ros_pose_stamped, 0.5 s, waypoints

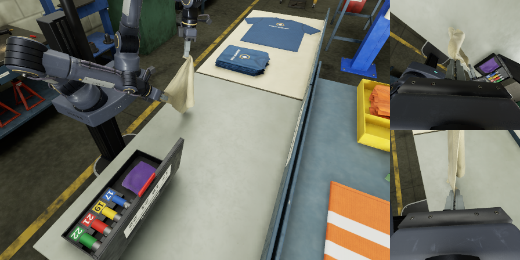R 424 -7 216, 24 66 -71, 97 -23 11, 2. L 458 156 370, -6 -16 -98, 65 -76 9, 2. Base. Camera 926 -667 855, -32 61 -73, 89 45 -1
right_pose: {position: {x: 0.4244, y: -0.0072, z: 0.2163}, orientation: {x: -0.714, y: -0.587, z: -0.327, w: 0.194}}
right_gripper: {position: 0.0019}
left_pose: {position: {x: 0.4583, y: 0.1558, z: 0.3696}, orientation: {x: 0.935, y: 0.342, z: -0.057, w: 0.067}}
left_gripper: {position: 0.0023}
base: {forward: 0.0000, left: 0.0000, turn_left: 0.000}

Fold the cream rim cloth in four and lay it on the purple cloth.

right_pose: {position: {x: 0.4113, y: -0.0476, z: 0.2563}, orientation: {x: -0.713, y: -0.666, z: -0.207, w: 0.075}}
right_gripper: {position: 0.0000}
left_pose: {position: {x: 0.4292, y: 0.1578, z: 0.3446}, orientation: {x: 0.982, y: 0.183, z: 0.016, w: 0.035}}
left_gripper: {position: 0.0000}
base: {forward: 0.0001, left: 0.0002, turn_left: 0.000}
